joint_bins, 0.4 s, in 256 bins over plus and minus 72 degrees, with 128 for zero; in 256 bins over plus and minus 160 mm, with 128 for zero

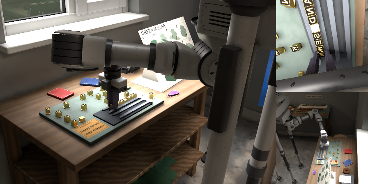R joints -51 96 106 117 92 73 21, 667 -42 46, 0 1 -100, -100 -5 0, 17. Torso joints 609. Base. Camera -117 678 618, 60 -67 -44, -73 -68 3

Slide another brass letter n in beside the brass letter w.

128 128 128 128 128 128 128 65 128 128 128 128
